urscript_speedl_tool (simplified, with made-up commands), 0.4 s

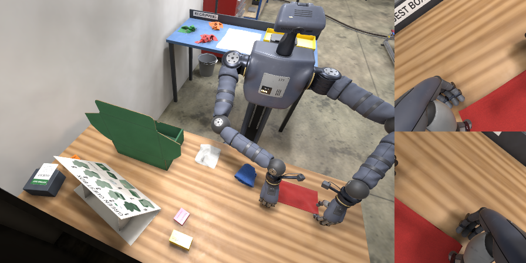R 382 923 375, 24 92 33, -22 38 -90, 36, tips 15 21 124, 21 72 125, 4 72 125, -13 72 122, -28 74 109. L 584 920 306, 0 92 39, 34 -37 86, 35, tips 15 -22 124, 21 -72 126, 4 -72 126, -12 -72 121, -28 -74 109. Base. Camera 962, 2 76 65, 100 -2 0

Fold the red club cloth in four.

right: speedl(in_tool([0.018, 0.016, -0.067, -0.10, -0.13, -0.31]), a=5)
right: rq_move(159)
right: set_thumb([0.000, 0.000, 0.000])
right: set_index([0.000, 0.000, 0.000])
right: set_middle([0.000, 0.000, 0.000])
right: set_ring([0.000, 0.000, 0.000])
right: set_little([0.000, 0.000, 0.000])
left: speedl(in_tool([-0.009, -0.022, -0.076, 0.04, -0.14, 0.20]), a=5)
left: rq_move(159)
left: set_thumb([0.000, 0.000, 0.000])
left: set_index([0.000, 0.000, 0.000])
left: set_middle([0.000, 0.000, 0.000])
left: set_ring([0.000, 0.000, 0.000])
left: set_little([0.000, 0.000, 0.000])
set_base([0.000, 0.000, 0.000])
